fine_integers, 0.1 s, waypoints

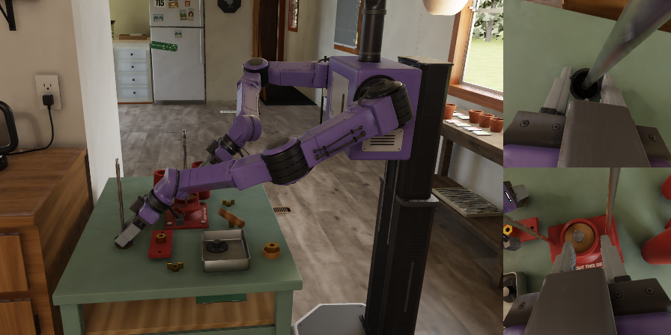R 542 -12 131, 70 4 -71, 5 -100 -1, 38. L 736 185 30, 70 6 -71, 8 -100 0, 44. Base. Camera 453 1287 616, -5 -94 -33, -100 5 2
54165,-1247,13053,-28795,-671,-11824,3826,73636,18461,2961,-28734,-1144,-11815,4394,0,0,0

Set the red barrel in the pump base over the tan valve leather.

52918,-7030,16136,-29061,63,-11950,7626,73645,18493,2949,-28748,-1038,-11875,3394,1,0,6
